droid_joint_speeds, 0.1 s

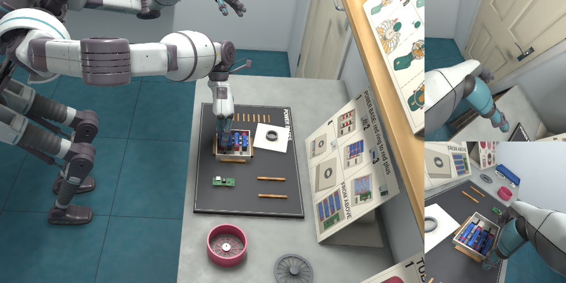R joints -15 133 40 108 87 -95 144, 707 -405 92, 0 -1 -100, -9 -100 1, 74, tips 22 -7 154, 21 121 155, 9 54 93. L joints 91 32 -34 123 33 -98 132, 797 83 249, 55 -70 -46, -59 -72 37, 119, tips 21 14 152, 30 -130 154, 6 -130 154. Torso joints 281. Base. Camera 521 -1450 1131, 10 69 -72, 99 -10 4

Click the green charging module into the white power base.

[0.27, -0.37, -0.16, 0.22, -0.53, 0.30, -0.89, 0.49, 0.000, 0.027, 0.009, 0.000, -0.029, 0.008, 0.000, 0.000, 0.000, 0.00, 0.00, 0.00, -0.01, 0.00, 0.00, 0.00, 0.00, 0.000, 0.000, 0.000, 0.000, 0.000, 0.000, 0.000, 0.000, 0.000, 0.000, 0.000, 0.000, 0.00]
